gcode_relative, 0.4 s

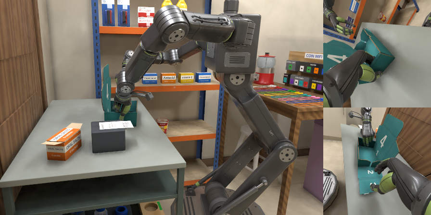R 498 -176 99, -20 23 -95, 44 89 13, 41, tips 14 19 125, 23 75 125, 7 75 126, -10 40 67, -21 39 60. L 498 142 24, 32 -2 -95, 8 100 0, 3, tips 17 -36 125, 24 -56 125, 5 -54 124, -10 -43 54, -22 -41 51. Base. Camera 343 1208 372, -2 -97 -26, -100 2 2

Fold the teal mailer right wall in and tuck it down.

T1 G91 G1 X3.4 Y-13.1 Z-4.8 A-6.0 B-2.3 C-22.0 S41.9
T2 G91 G1 X0.0 Y0.0 Z0.0 A0.0 B0.0 C0.0 S0.3
